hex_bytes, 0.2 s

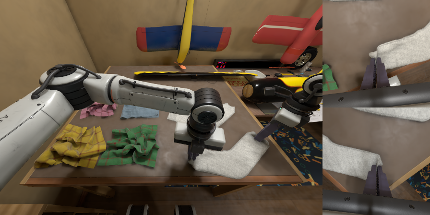R 420 416 235, -6 100 -5, 78 8 62, 3. L 116 417 159, 8 100 -2, 97 -9 -25, 4. Base. Head 0 45. Camera 1227, 0 71 71, 100 0 0

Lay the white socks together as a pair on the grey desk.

7C07AE677800800800FF57AE83A67F800800800F46800800800800800
